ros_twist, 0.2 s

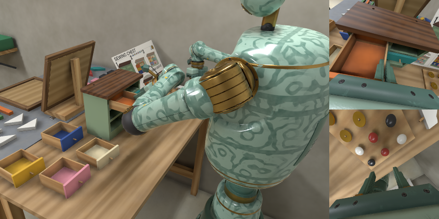R 429 -368 118, -12 7 -99, -31 -95 -3, 50. L 514 12 190, 76 12 -64, 17 -99 1, 4. Base. Camera -166 798 716, 49 -72 -49, -81 -59 5

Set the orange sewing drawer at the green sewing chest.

right_twist: {linear: {x: 0.000, y: 0.000, z: 0.000}, angular: {x: 0.00, y: 0.00, z: 0.00}}
right_gripper: {position: 0.050}
left_twist: {linear: {x: 0.030, y: 0.005, z: -0.001}, angular: {x: 0.00, y: 0.00, z: 0.00}}
left_gripper: {position: 0.000}
cmd_vel: {linear: {x: 0.000, y: 0.000}, angular: {z: 0.00}}
